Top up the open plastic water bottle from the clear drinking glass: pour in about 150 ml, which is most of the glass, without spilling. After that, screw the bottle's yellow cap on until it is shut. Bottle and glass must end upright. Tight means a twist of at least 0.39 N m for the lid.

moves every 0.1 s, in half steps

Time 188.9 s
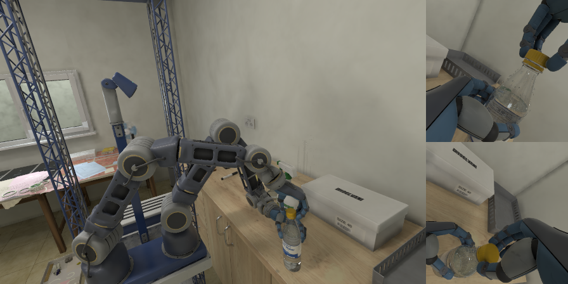C517 R552600382500600500599500485027t513517604i518556606m504556605r490552602e445545380 L553624383482519404402507520047t513490605i517430605m503430606r489430602e506545429

Rt505541482i499477491m500489496
Rt505538482i499476490m500488495
Rt505538482i499474489m500487494r500498500
hold
hold
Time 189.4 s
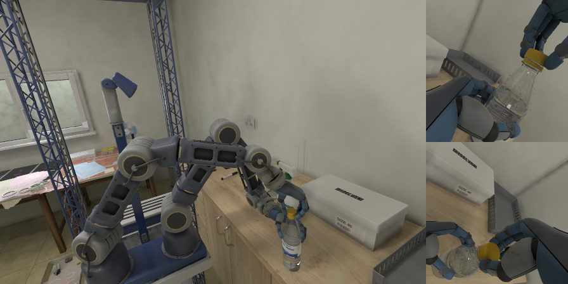C517 R552600382500600500599500485023t512521604i517557606m502556605r490549602e445544380 L553624383482519404402506520047t514490605i517430605m503430606r489430602e506545429

hold
hold
hold
hold
R498498502500522500500
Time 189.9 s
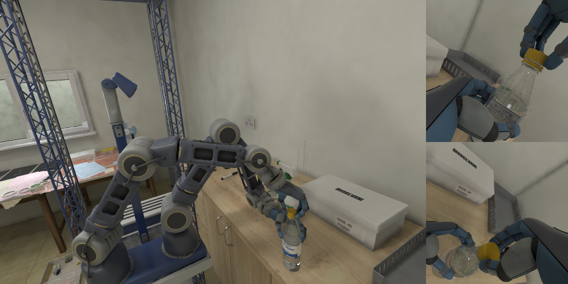C517 R552600382500600500599500485023t512521604i517557606m502555605r490549602e445544380 L553624383482519404402506520047t514490605i517430605m503430606r489430602e506545429

R498498502500542500500
R497498504500532500500
R498498500
hold
Rt512537483m502486495
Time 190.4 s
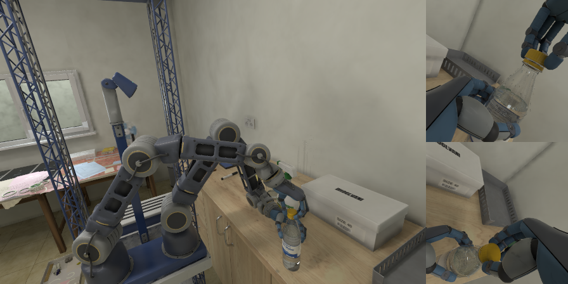C517 R553600382500600500594500466023t507521604i517556606m502556605r490549602e446545386 L553624383481519404402506520047t514490605i517430605m503430606r489430602e506545429

R498498502500502500500
R498498502500510500500 Lt505459486m501514497
R498498502498518500500
R498498502498514500500t513537482 L497496504498498500500
hold
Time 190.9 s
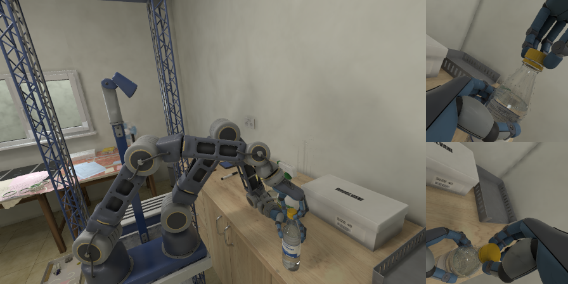C517 R553600382500600500591500458023t506521604i518556606m503557606r490549602e447545388 L553624383481519404402506520047t515490605i517430605m503430606r489431602e507545429

R496498501 L498496502
hold
Rt516537482m500485494
L498496502
R498498502500506500500
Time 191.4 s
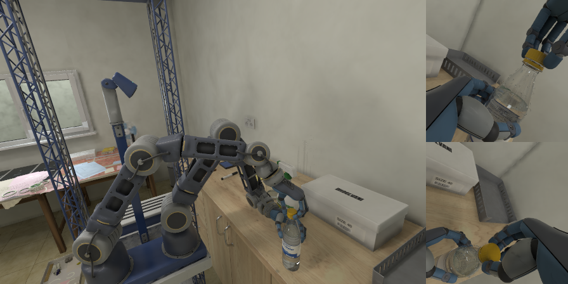C517 R553600382500600500591500458023t509521604i518556606m503557606r490549602e447545388 L553624383481519404402506520047t514490605i517430605m503430606r489431602e507545429

R498498502500514500500
R498498502500514500500
R496498501500508500500
hold
Rt514538481
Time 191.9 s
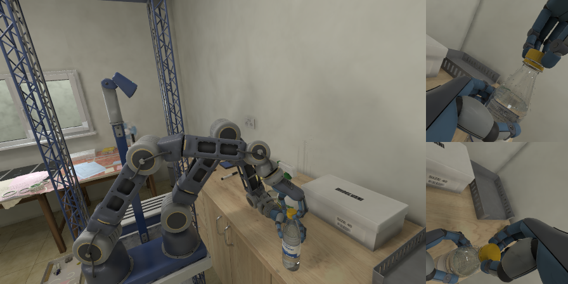C517 R553600382500600500588500452023t509521604i518556606m502557606r490549602e447545389 L553624383481519404402506520047t514490605i517430605m503430606r489431602e507545429

hold
L498496502500496500500
hold
R498500502
Rt515538481
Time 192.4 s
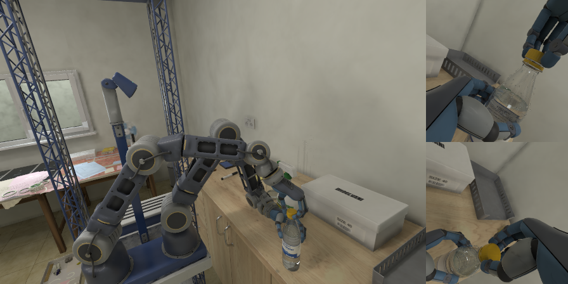C517 R553600382500600500588500452023t509521604i518556606m502557606r490549602e447545389 L553624383482519403402506520047t514490605i517430605m503430606r489431602e507545429

hold
hold
R496498501500510500500
R496498501500516500500
R498498502500514500500
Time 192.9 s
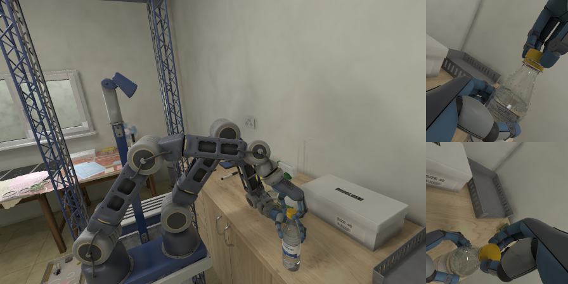C517 R553600382500600500585500448023t510521604i518556605m502557606r490549602e448546391 L553624383482519403402506520047t514490605i517430605m503430606r489431602e507545429

hold
hold
Rt515538480
R496498501500500500500t512530488i499481493m501488495
R496498501500486500500t505511498i499493499m500496499
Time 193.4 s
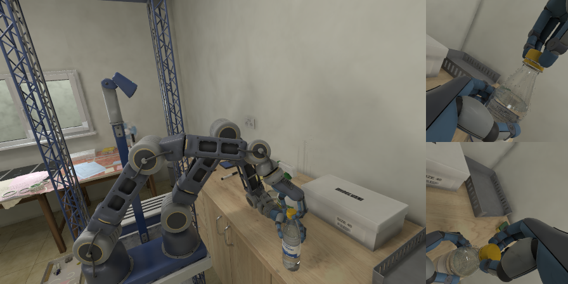C517 R553600382500600500584500446023t511521604i518556605m502557606r490549602e448546391 L553624383482519403402506520047t514490605i517430605m503430606r489430602e507545429

R496498501500472500500t499499500i500501500m500501500r500501500
R496498501500468500500t499497500i500503500m500503500r500504500
R496500501500466500500t500496500i500505500m500505500r500506500
R495500503500464500500t501489499i500512499m500512499r500513500
R495498503500466500500t502491500i499512499m501510499
